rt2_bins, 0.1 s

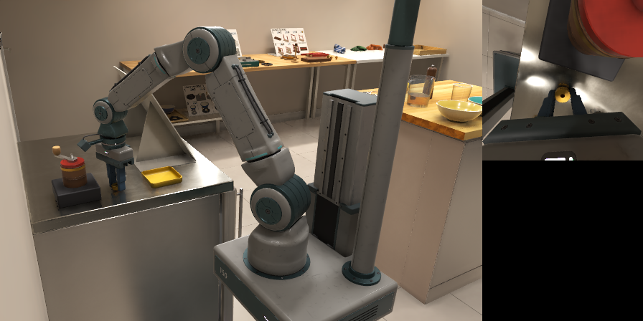R 313 -435 15, 0 -1 -100, 34 -94 1, 28. Base. Camera 613 666 552, -51 -77 -38, -84 54 3

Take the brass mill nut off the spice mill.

0 128 128 128 128 128 128 152 128 128 128
